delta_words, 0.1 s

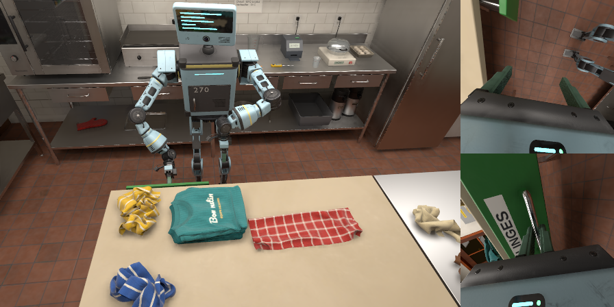R -328 1289 1125, 12 41 -90, -4 91 41, 12. L -10 1101 1225, 0 100 -1, -10 1 99, 97. Base. Camera 2004, 2 67 75, 100 -3 0

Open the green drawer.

R left 3 up 2 away 29 tipaway 0 close 12 L up 1 away 2 tipaway 0
